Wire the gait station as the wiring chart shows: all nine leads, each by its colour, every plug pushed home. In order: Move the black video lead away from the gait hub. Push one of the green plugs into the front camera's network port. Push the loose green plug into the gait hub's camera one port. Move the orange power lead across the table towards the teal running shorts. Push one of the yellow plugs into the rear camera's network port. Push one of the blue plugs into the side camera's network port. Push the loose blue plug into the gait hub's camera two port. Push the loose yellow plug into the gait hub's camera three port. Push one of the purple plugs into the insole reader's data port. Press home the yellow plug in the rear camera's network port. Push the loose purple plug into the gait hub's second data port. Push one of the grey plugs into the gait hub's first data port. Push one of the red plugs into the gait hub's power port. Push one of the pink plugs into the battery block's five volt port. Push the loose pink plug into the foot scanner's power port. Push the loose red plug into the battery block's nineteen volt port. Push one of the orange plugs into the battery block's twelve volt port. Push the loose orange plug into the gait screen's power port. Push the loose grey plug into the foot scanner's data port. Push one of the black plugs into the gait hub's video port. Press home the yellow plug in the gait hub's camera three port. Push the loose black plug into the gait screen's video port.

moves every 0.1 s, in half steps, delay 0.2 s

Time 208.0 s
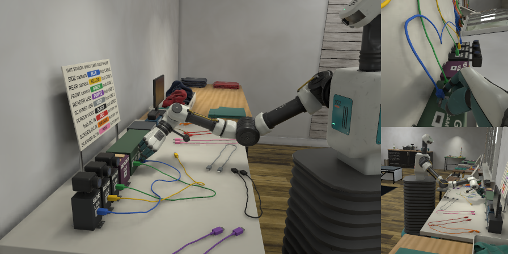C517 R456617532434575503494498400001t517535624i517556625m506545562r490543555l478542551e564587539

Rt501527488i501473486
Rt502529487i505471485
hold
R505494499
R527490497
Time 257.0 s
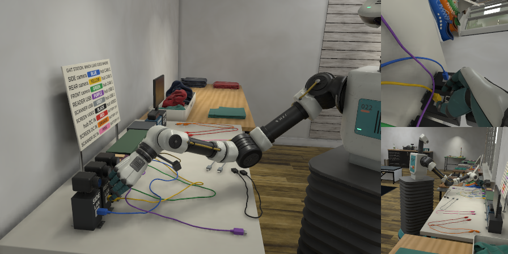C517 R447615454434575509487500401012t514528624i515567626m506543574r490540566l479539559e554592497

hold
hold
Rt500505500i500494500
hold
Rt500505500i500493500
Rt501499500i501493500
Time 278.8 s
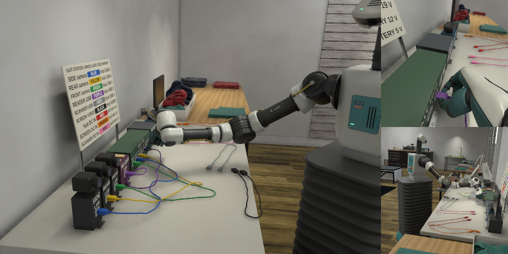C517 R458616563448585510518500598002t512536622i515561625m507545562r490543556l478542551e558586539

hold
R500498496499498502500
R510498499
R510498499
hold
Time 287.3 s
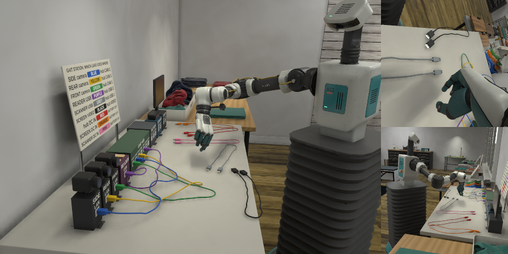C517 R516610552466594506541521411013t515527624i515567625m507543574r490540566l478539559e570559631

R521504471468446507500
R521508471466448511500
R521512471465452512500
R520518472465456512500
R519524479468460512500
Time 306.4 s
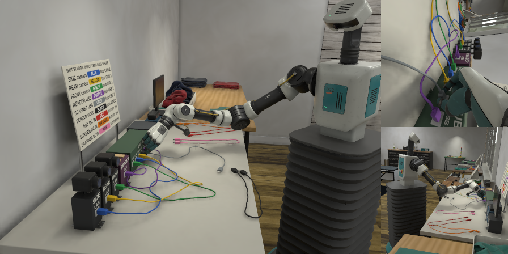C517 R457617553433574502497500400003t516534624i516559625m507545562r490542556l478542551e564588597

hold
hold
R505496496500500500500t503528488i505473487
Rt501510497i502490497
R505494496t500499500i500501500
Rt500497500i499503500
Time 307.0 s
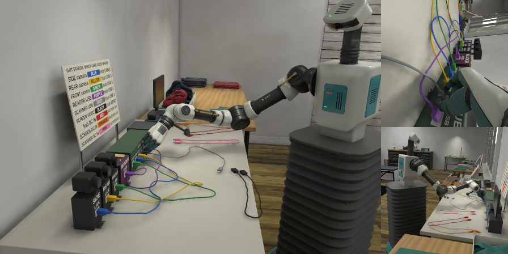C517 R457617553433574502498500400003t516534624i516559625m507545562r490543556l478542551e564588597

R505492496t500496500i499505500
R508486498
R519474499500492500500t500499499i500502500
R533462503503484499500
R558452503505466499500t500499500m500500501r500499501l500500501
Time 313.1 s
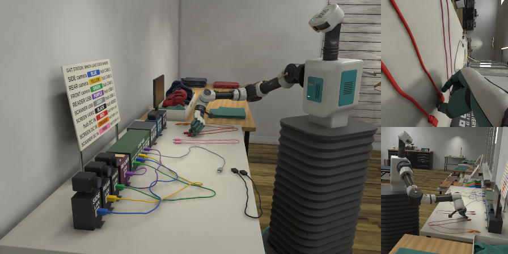C517 R507626647439574471543500410007t515531625i515563625m507543574r490540566l478539559e600574693

Rt500505500i500495500
R503498499t501505500
Rt501505500i501494500
Rt501506498i501493498
Rt502517493i503482493m500500498r500500498l501500498
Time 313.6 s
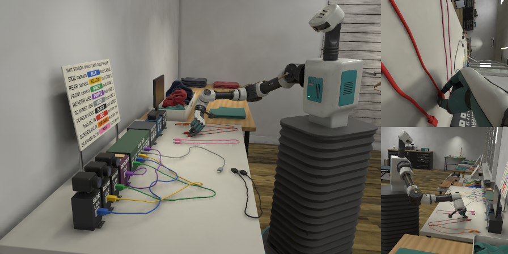C517 R507626646440574471543500410001t515536625i515561626m507543574r490540566l478539559e600574693

Rt503527488i505473487m500500497r500500497
R501484498t504529486i506471485l501501497
R501458498501504498500m500500497r500500497
R494434483501506498500t503525489i504474488m500500497r500500497l501500497
R482428455502508497500t502517494i503482493m500500497l500500498
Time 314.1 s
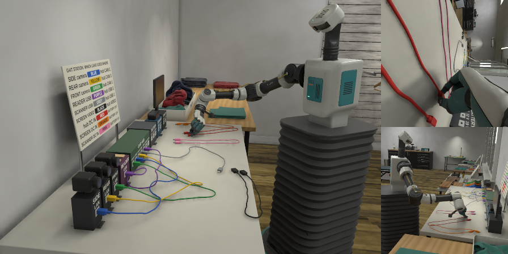C517 R507623646440574472542500409000t515538624i516558625m507543571r490540563l479540557e600571695

R467442424499512497500t501513496i502486495m500500497r500500497l500500498
R458468405497516501500t502513496m500500497l500500498
R453486393498520503500t503517494i503483494m500500497r500501497l500501498
R451494389498522503500t503520492i503481492m500500497l500501498
R451496389498524503500t503523491i504478491r500501498
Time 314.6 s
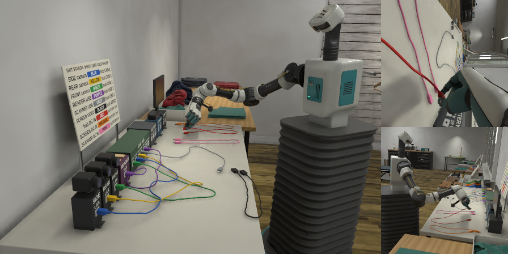C517 R499612630438575477533498406000t514537625i516558625m507544566r490540559l479540554e596578687

R451498389499524502500t504526489i505475489m500501498r500501498l500501499
R452498387502526501500t504528487i505473487l500501499
R452498387502526501500t505529486i506472486r499501499
R452500394502526501500r499502499
R449504400504528500500
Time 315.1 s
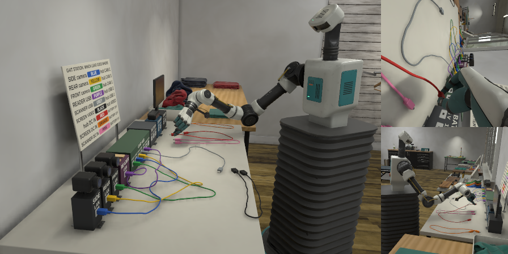C517 R484612599434575492510498400000t515538624i516558626m507545563r490542556l478542551e585599642

R449512420506526501500
R449520448503520502500
R454520480503512502500
R457514499501506503500
R470506504501504503500
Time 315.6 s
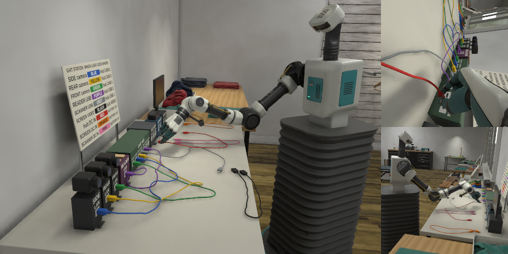C517 R470615581434575506490500400000t515538624i516558626m507545563r490543556l478542551e579592617

hold
Rt504525489i505474488
R504498500t503517494i503482493m500501499l500500499
Rt502513496i502486495
hold
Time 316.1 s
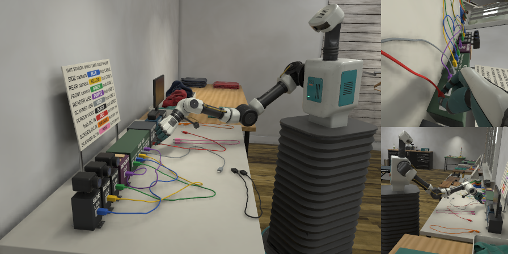C517 R466616582434574508489500401000t515538624i516558626m507545563r490543556l478542551e576589616

hold
Ri502487495
R503498499
hold
hold
hold
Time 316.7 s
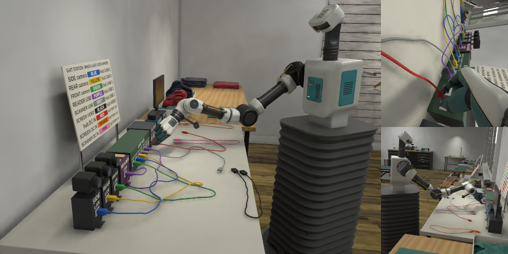C517 R466617582434574508489500401000t515537625i516558626m507546562r490543556l478542550e576589616

R501494503499500497500
R497492505499502497500
R492492507
R491494504
R495494501500500500500
hold
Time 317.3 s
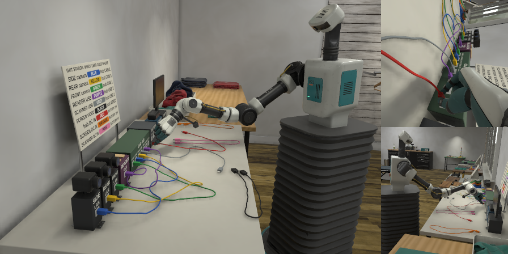C517 R465616583435575508488500401000t515537625i516558625m507546562r490543556l478542550e574587616

hold
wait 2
R501496498
R498496499
R494496499
R492496502
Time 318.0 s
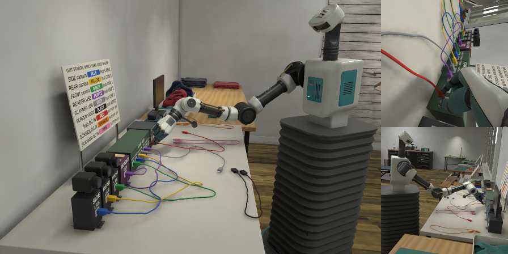C517 R464616583435575508488500401000t515537625i516558625m507546562r490543556l478542550e574586616

R495494501
Rt502516494i503485494l501500501
Rt502519493i503482493
Rt503522491i504480491
Rt503528488i505474488m500499501
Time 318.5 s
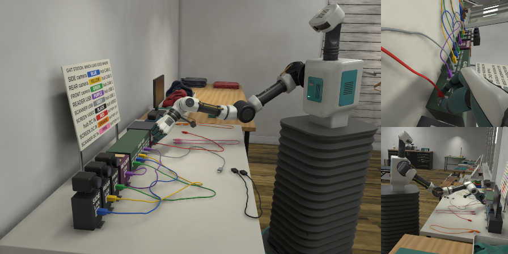C517 R463616583435576508488500401000t516537625i516558625m507546562r490543556l478542550e573584615

R499496502t505538479i507464479
R499496502t505540477i506461476
hold
hold
Rm500500499
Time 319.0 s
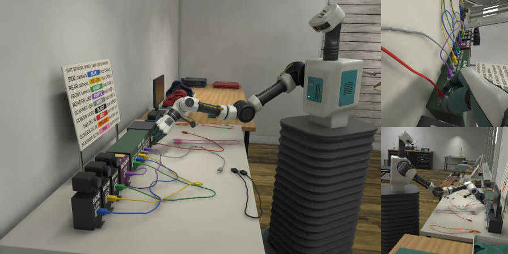C517 R462616583435576508488500401000t516538624i516558625m507545563r490543556l478542551e572584615

hold
hold
R500496504
R499496506502498501500
R493496508502496501500
R487496506500496500500
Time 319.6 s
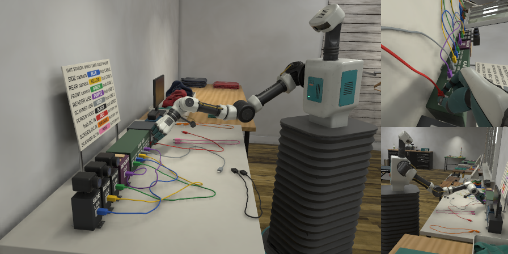C517 R462616584435576508488500401000t516539624i516559625m507545562r490543556l478542551e572584616

R484494507499496502500
R482496508
R481496510502498501500
R480496511502498501500
R485498510501494503500
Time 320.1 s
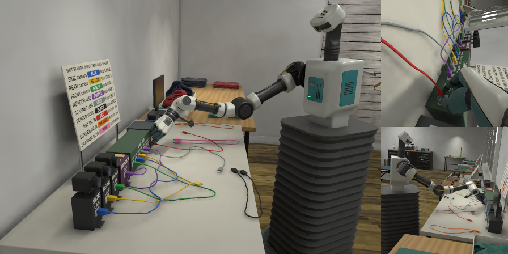C517 R460616584435576505492499400000t518539624i516559625m507545562r490543556l478542551e570580616

R486498513501492503500
hold
hold
hold
R500498504
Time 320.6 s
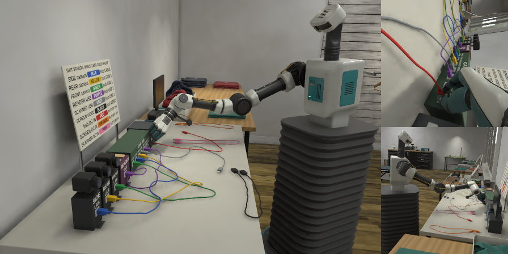C517 R460616584436576501498499400000t519541623i516560626m507545562r490543556l478542551e567576617

R511496501
R511494501
R511494501
hold
R509494500502500501500
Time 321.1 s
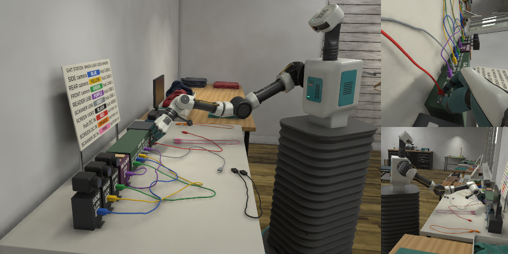C517 R460616585435576501497500400000t517541623i515561626m507545562r490543556l478542551e569580618

hold
Rt504528485i507466483
R505494499t501510496i502488496
R504494498t500499500i500501500
Rt500497500i499503500
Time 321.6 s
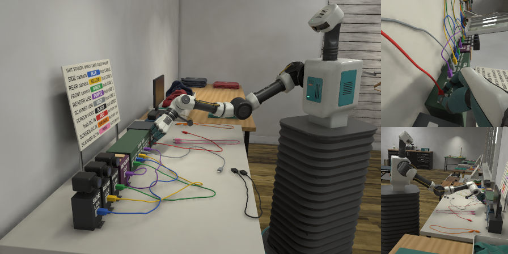C517 R461616585435576502497500400000t516540623i515561626m507545562r490543556l478542551e570580618

R504492498t500496500i499505500
R505492499t500491500i500505499m500499505r500498503l500498504
R508488498i500503499m500499504r501496505l500499503
R520476498t499494501i500499500m499499508r500499505l501498506
R532462500500498500500m499500504r500499503l501500503
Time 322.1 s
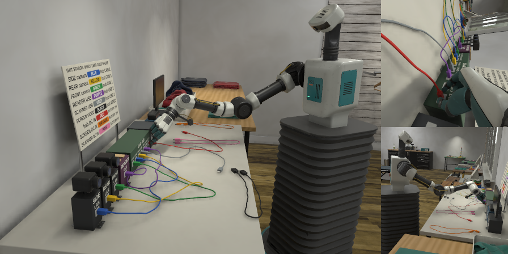C517 R461615585435576502497500400007t516533623i515567626m507544565r490542557l478541553e570580617

R554456515497492501500i500497500r500500502l500500503
R568460534496488502500m500500502r500500502l500500502
R572480564496486502500m500500502r500500502
R568500587499488502500m500500502r500500502
R563516596500490500500m500500502r500500502l500500501
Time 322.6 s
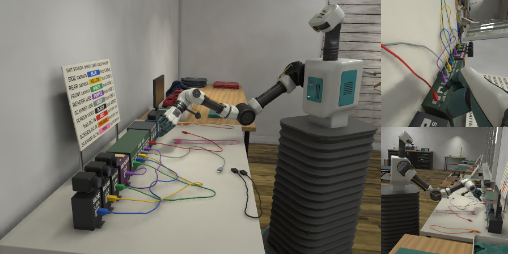C517 R473607589433575497503499400010t515529624i515565625m506543570r490541563l478540558e576590624

R559522591502492501500m500500502r500500502
R550530574503494499500m500500502r500500502
R543536557503494499500m500501502
R528538532l501499501
R517534514
